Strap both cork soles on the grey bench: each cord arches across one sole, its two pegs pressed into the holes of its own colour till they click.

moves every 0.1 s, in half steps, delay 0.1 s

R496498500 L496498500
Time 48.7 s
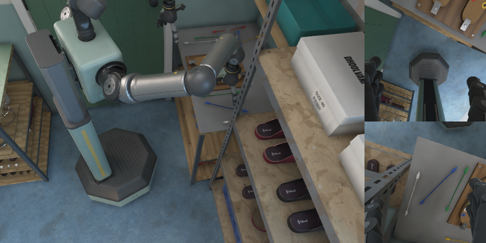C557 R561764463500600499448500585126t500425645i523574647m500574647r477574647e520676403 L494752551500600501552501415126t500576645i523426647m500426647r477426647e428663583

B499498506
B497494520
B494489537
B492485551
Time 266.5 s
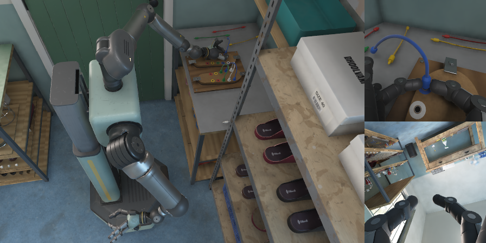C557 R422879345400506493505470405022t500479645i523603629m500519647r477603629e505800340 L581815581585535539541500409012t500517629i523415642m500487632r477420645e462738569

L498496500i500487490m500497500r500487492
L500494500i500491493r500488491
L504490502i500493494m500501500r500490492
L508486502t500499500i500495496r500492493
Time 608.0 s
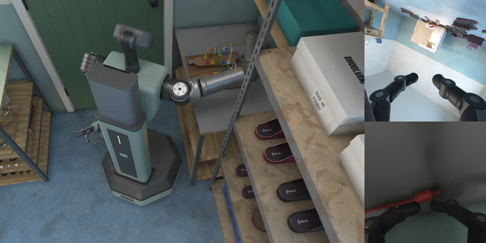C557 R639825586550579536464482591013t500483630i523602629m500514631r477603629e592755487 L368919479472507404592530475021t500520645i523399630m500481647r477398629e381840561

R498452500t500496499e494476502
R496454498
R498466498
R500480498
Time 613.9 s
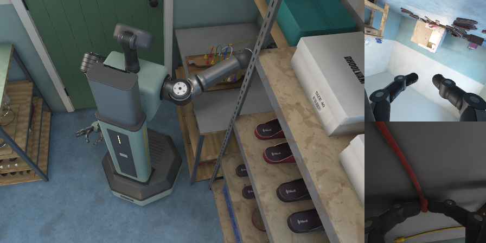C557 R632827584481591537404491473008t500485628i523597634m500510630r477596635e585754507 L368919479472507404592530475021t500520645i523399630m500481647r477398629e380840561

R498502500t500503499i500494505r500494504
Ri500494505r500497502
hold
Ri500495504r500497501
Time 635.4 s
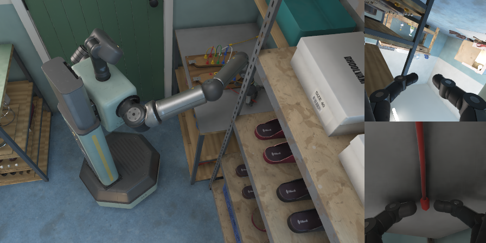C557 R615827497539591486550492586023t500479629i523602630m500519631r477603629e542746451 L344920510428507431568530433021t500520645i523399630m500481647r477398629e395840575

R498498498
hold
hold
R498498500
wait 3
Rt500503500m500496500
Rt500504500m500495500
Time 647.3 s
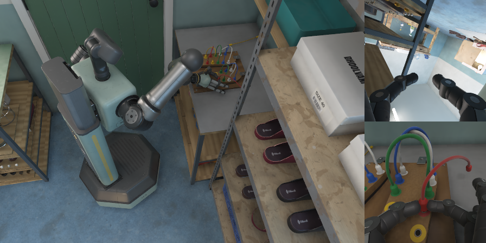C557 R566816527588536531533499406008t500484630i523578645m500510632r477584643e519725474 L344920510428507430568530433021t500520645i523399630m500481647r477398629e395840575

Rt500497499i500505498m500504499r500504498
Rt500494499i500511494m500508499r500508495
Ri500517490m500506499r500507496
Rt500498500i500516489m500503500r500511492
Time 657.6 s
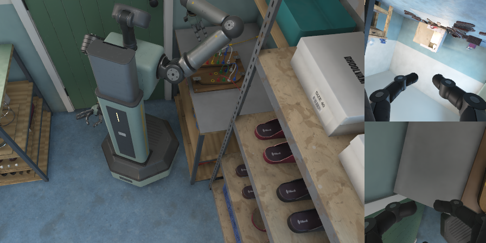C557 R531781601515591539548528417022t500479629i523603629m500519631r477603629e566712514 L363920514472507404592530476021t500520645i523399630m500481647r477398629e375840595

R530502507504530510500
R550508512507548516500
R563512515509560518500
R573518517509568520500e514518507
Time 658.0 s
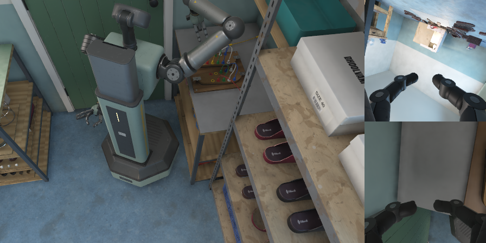C557 R539783603517591538522534409022t500479629i523603629m500519631r477603629e569716515 L363920514472507404592530476021t500520645i523399630m500481647r477398629e375840595

R575518519511572518500e512516509
R575520517513570519500e514520511
R575522517515570519500e516522511
R577524519515568517500e514520511
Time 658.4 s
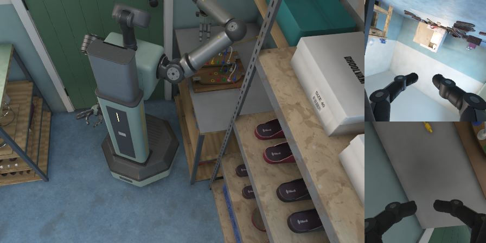C557 R554786607523591535474541413022t500479629i523603629m500519631r477603629e571719516 L363920514472507404592530476021t500520645i523399630m500481647r477398629e375840595

R579524519517568517500e504508510
R577524519517568517500e504506508
R577522519517568519500e509516514
R579526519519568519500e513526519
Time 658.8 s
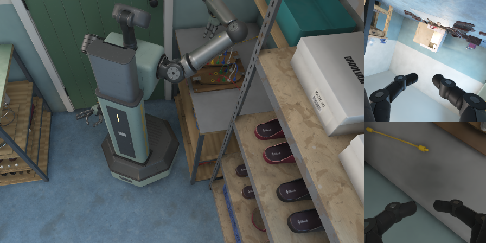C557 R573793612529590532425543449022t500479629i523603629m500519631r477603629e574723519 L363920514472507404592530476021t500520645i523399630m500481647r477398629e375840595

R581526521519566519500e513526519
R581524519519566519500
R581524519519566519500
R583526520519564519500
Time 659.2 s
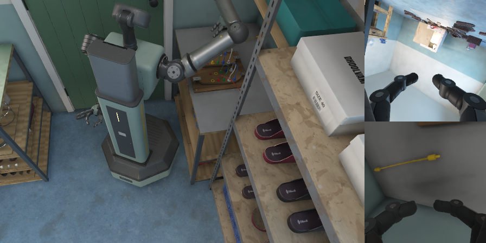C557 R589798616531590530407535492022t500479629i523603629m500519631r477603629e576727522 L363919514472507404592530476021t500520645i523399630m500481647r477398629e375840595

R583526522519564519500
R585524522519564519500
R585524522519564517500
R589524522519564517500
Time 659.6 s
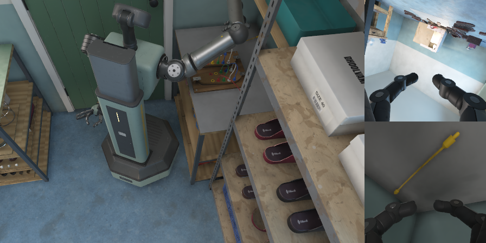C557 R611805622532591526414516548022t500479629i523603629m500519631r477603629e578735531 L363920514472507404592530476021t500520645i523399630m500481647r477398629e375840595

R591522524519562515500
R591524524517560513500
R587528522518556511500
R575534519516546509500
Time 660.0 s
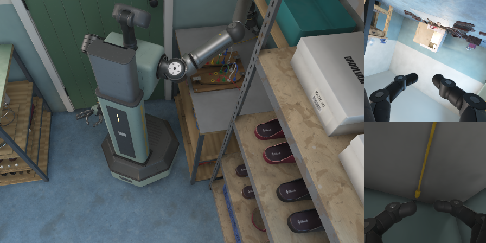C557 R631811627533591523444499583022t500479629i523603629m500519631r477603629e574744545 L363919514472507404592530476021t500520645i523399630m500481647r477398629e375840595

R557538514510530504500
R536534508506516502500
R518526505504508500500
R506514500
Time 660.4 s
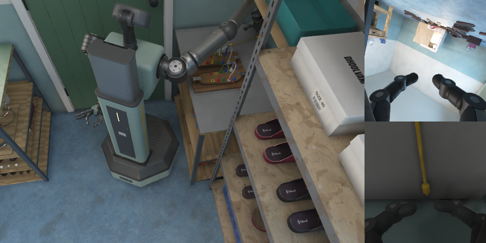C557 R642819630534591522463491592022t500479629i523603629m500519631r477603629e570753556 L363920514472507404592530476021t500520645i523399630m500481647r477398629e375840595

hold
hold
hold
hold
hold
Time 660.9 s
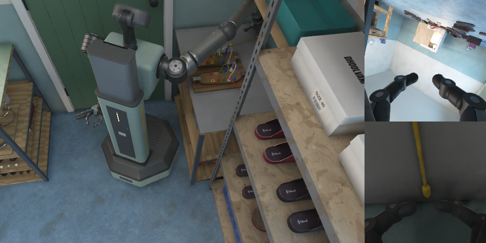C557 R642821630535591522463491593022t500479629i523603629m500519631r477603629e570754556 L363920514472507404592530476021t500520645i523399630m500481647r477398629e375840595

R496498496
hold
hold
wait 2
R496502500500496500500
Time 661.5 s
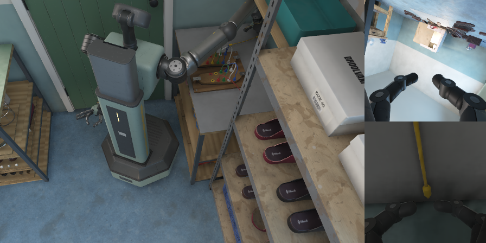C557 R642821630535591522463491593022t500479629i523603629m500519631r477603629e570753555 L363920514472507404592530476021t500520645i523399630m500481647r477398629e375840595

R494504502500494500500
R494506502500492498500
R494506504500492498500
R496508502
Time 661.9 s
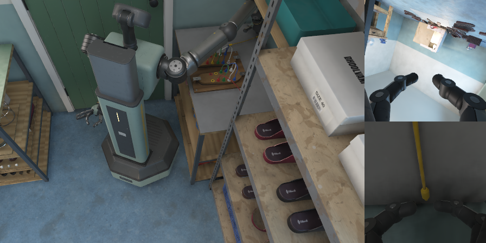C557 R642822631534591524459492591022t500479629i523603629m500519631r477603629e571754554 L363920514472507404592530476021t500520645i523399630m500481647r477398629e375840595

R496510500
R498510498
R498508496
R498508496
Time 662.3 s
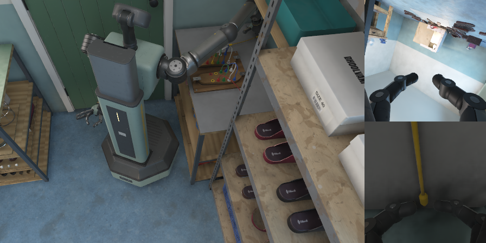C557 R641824631534591524458492590022t500479629i523603629m500519631r477603629e572755554 L363920514472507404592530476021t500520645i523399630m500481647r477398629e375840595

R498508498
R498508498
R496508498
R498510498
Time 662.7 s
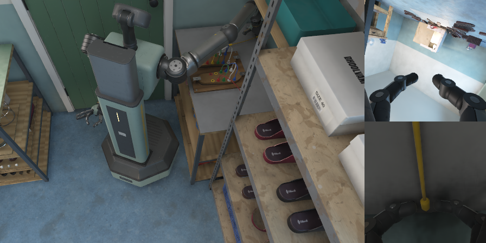C557 R642827631534591524458492590022t500479629i523603629m500519631r477603629e573756553 L363920514472507404592530476021t500520645i523399630m500481647r477398629e375840595

R498498498
hold
hold
hold
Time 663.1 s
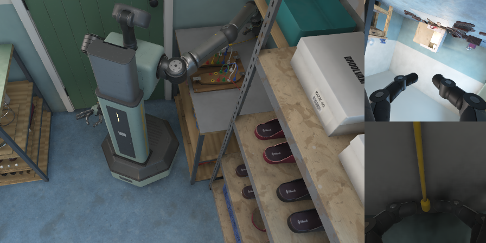C557 R642827631534591524458492590022t500479629i523603629m500519631r477603629e572756554 L363920514472507404592530476021t500520645i523399630m500481647r477398629e375840595

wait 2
R496498498t500502501m500498500
Rt500505500m500495500
Rm500495500
Rm500495500
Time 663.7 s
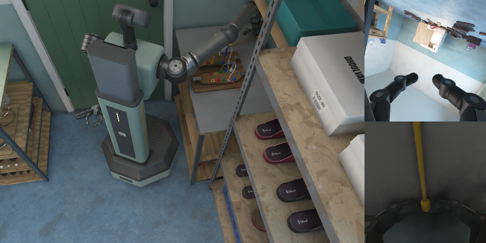C557 R641827631534591524458492590016t500482629i523603629m500516631r477603629e572756553 L363920514472507404592530476021t500520645i523399630m500481647r477398629e375840595

Rt500503500m500495500
Rt500503500m500495500
Rt500503500m500495500
Rt500501500m500499500
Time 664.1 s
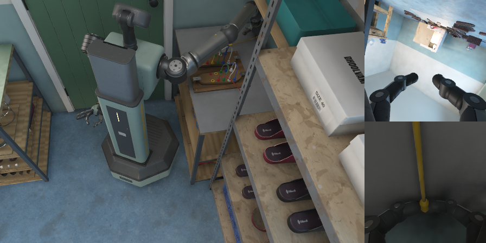C557 R641827631534591524458492590009t500485629i523603629m500512631r477603629e572756553 L363920514472507404592530476021t500520645i523399630m500481647r477398629e375840595

Rt500500499i500499501m500497498r500499501
R498498498t500501498i500496504m500495497r500496504
Ri500493506r500493505
R498498498t500503499i500493506m500495498r500493506
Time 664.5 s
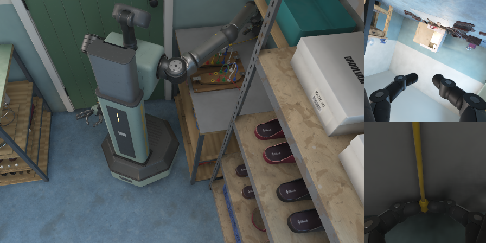C557 R641827631534591524458491590008t500485629i523600632m500510630r477599632e572756553 L363920514472507404592530476021t500520645i523399630m500481647r477398629e375840595

R498500498i500494505r500494505
R498502498t500504499i500495504r500493505
Rr500495503
Rm500495498
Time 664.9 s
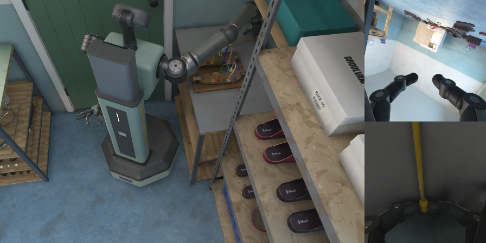C557 R641827631534591525458491590007t500485629i523596635m500510631r477590639e573756553 L363920514472507404592530476021t500520645i523399630m500481647r477398629e375840595

Ri500496503r500496502
Rr500494504
hold
Rt500506497i500497502m500491495r500496502
Rt500514491i500498501m500479485r500500499
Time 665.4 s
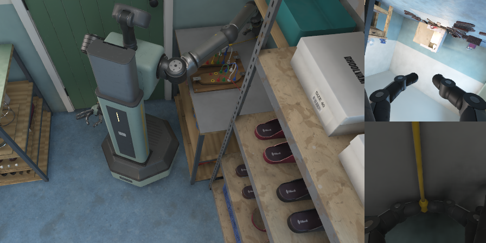C557 R641827631533591525458491590007t500485629i523595635m500510631r477585642e573756553 L363920514472507404592530476021t500520645i523399630m500481647r477398629e375840595

R496498498498498498500t500522484i500497502m500469472r500500499
R490480496494490494500t500524481i500494504m500466467r500498501
R480456491488478489500t500525480i500493505m500465466r500496503
R465438484483460483500i500493504r500495503e511458466
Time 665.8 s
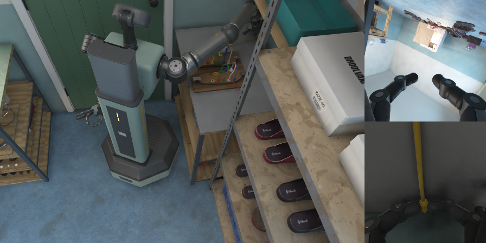C557 R640823631535591524450496587006t500486629i523591638m500510631r477584642e573752551 L363919514472507404592530476021t500520645i523399630m500481647r477398629e375840595

R449432480477446479500t500523482i500493504m500467470r500493503
R441438477473440477500t500520485i500493504m500471476r500494503
R435444477471438479500t500519485i500493504r500495502
R433450475469438479500t500521483i500493503m500469472r500498501
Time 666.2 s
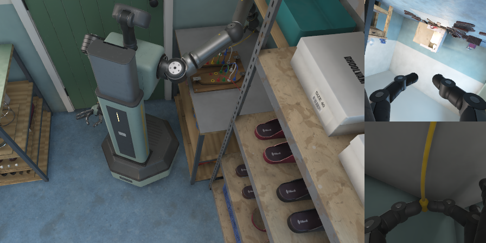C557 R628810626539589523420521556006t500486630i523583643m500510632r477577646e576741540 L363919514472507404592530476021t500520645i523399630m500481647r477398629e375840595

R433452475469438479500t500523481i500496502m500466468
R433456475469438479500t500525479i500497501m500464464r500501499
R433456475467438479500i500498501e483450477
R431454475467438479500t500525478e477446483
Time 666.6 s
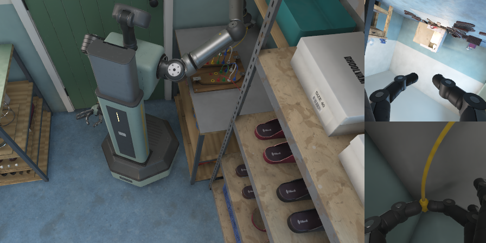C557 R614800621544587521410543506006t500486630i523578645m500510632r477576645e575731533 L363919514472507404592530476021t500520645i523399630m500481647r477398629e375840595

R431454475467438481500r500501500e477452485
R431454475465438480500
R431454475463440482500t500523481m500466468
R429454477463442482500t500521483i500499500m500468472e462452496
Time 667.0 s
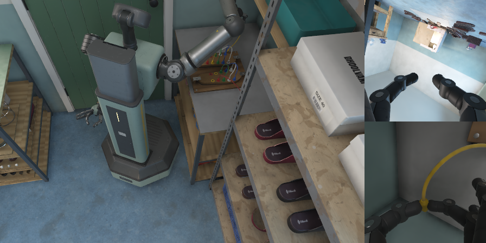C557 R601791617547586520423551460006t500486630i523577645m500510632r477577645e571724529 L363920514472507404592530476021t500520645i523399630m500481647r477398629e375840595

R427452477463442482500t500523481m500466468e454444496
R423452477463444482500r500499500e440438497
R423456477463450484500t500520484i500497501m500470474r500496502e438442503
R429466481466462489500t500517487i500494502m500474479r500494502e439454511
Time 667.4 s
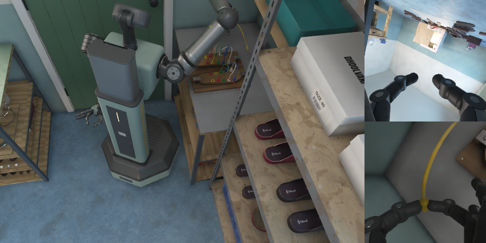C557 R583780611551585516460539417006t500486630i523576646m500510632r477576646e558709528 L363920514472507404592530476021t500520645i523399630m500481647r477398629e375840595

R437476485472474493500t500514490i500496502m500477484r500496501e435458513
R452486490482486495500t500513491i500500501m500479485r500500499e447470516
R466490493488494497500i500503499r500503499
R484496495
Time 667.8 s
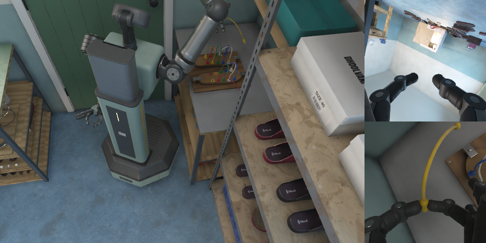C557 R572777609553584510473528408006t500486630i523573647m500510632r477573647e548702530 L362920514472507404592530476021t500520645i523399630m500481647r477398629e375840595

Ri500503498r500503499
hold
hold
hold
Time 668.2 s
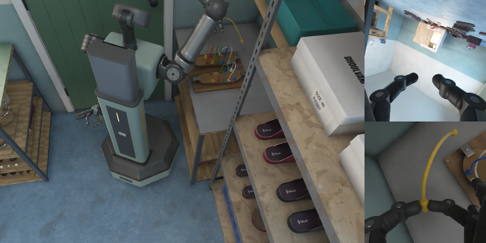C557 R571777609552585509473526407006t500486630i523576645m500510632r477576645e547702531 L363920514472507404592530476021t500520645i523399630m500481647r477398629e375840595

hold
hold
R502500500
hold
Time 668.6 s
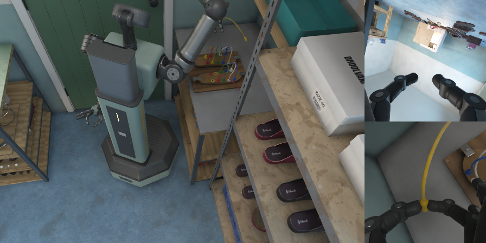C557 R571777609552585509473526407006t500486630i523577645m500510632r477576645e547702531 L363920514472507404592530476021t500520645i523399630m500481647r477398629e375840595

R500498498
hold
hold
hold
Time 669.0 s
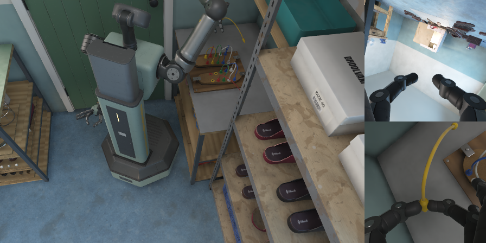C557 R572777609552585509473526407006t500486630i523577645m500510632r477576645e547702531 L363920514472507404592530476021t500520645i523399630m500481647r477398629e375840595

hold
B497500496
B490501485
B479501470
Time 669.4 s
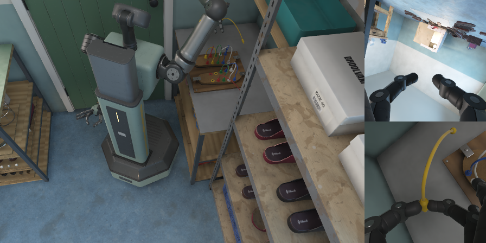C557 R573777606553585508471526408006t500486630i523577645m500510632r477576645e546702527 L362920514471506405592530474021t500520645i523399630m500481647r477398629e376840594

B469502457
B461503446
B454504435
B450505429
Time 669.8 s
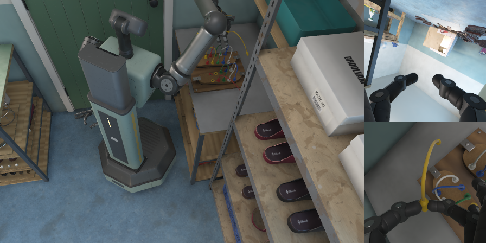C557 R579777569553585500457526414006t500486630i523577645m500510632r477576645e541702496 L357920512456507410587530460021t500520645i523399630m500481647r477398629e383840589

B449506427
B451505429
B452505431
B457504438
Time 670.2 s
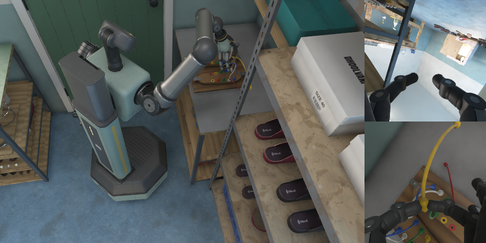C557 R580777524552585489441527423006t500486630i523577645m500510632r477576645e531702465 L350920511440507421577530444021t500520645i523399630m500481647r477398629e390840583

B465503449
B472502460
B482502475
B492501488
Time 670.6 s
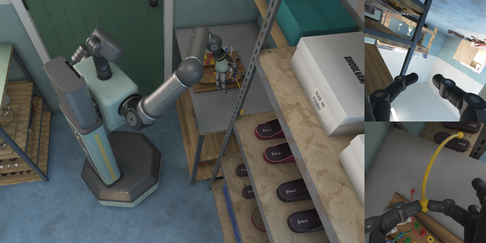C557 R574777490550585482431527433006t500486630i523577645m500510632r477576645e514702435 L345919511428507430568530433021t500520645i523399630m500481647r477398629e396840575

hold
hold
hold
hold
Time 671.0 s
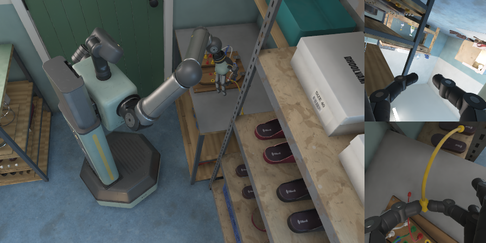C557 R574777490550585481430526433006t500486630i523577645m500510632r477576645e513702434 L345920512428507431568530433021t500520645i523399630m500481647r477398629e397840575

hold
hold
hold
hold
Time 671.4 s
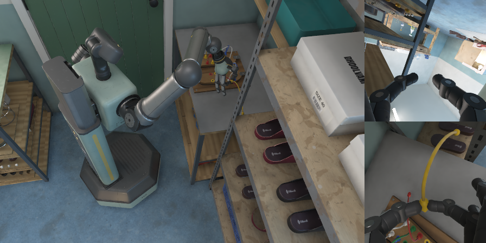C557 R574777489550585482430526433006t500486630i523577645m500510632r477576645e513702434 L345920511428507431568530433021t500520645i523399630m500481647r477398629e397840575

R498498498
R498498498500498498500
R498500500504490492500
R498500500509480482500
